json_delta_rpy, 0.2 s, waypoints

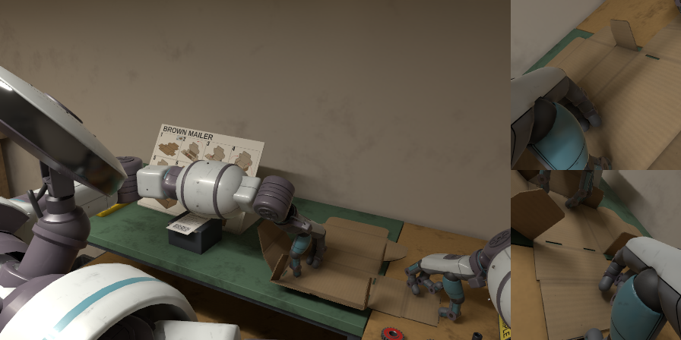R 810 -406 850, 5 13 -99, 43 89 14, 35, tips 19 19 139, 24 95 139, 8 54 93. L 752 -109 862, 1 -1 -100, -99 16 -1, 47, tips 20 -23 152, 29 -89 154, 6 -93 154. Base. Camera -107 -527 1470, 77 53 -34, 58 -82 3

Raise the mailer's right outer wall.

{"right": {"position": {"x": 1.1, "y": 6.1, "z": 2.0}, "rotation": {"roll": 0.6, "pitch": 0.5, "yaw": -0.1}, "grip": 0.27, "thumb": {"thumb_x": 8.1, "thumb_y": 3.0, "thumb_z": -1.1}, "index": {"index_x": -0.3, "index_y": -0.1, "index_z": -0.1}, "middle": {"middle_x": -0.2, "middle_y": 0.0, "middle_z": 0.6}}, "left": {"position": {"x": 0.7, "y": -0.4, "z": -19.0}, "rotation": {"roll": 0.5, "pitch": 0.1, "yaw": -0.1}, "grip": 0.41, "thumb": {"thumb_x": 1.5, "thumb_y": -0.1, "thumb_z": 0.5}, "index": {"index_x": 0.7, "index_y": -2.3, "index_z": 0.8}, "middle": {"middle_x": 0.0, "middle_y": 0.7, "middle_z": 0.7}}, "base": {"forward": 0.0, "left": 0.2, "turn_left": 0.0}}
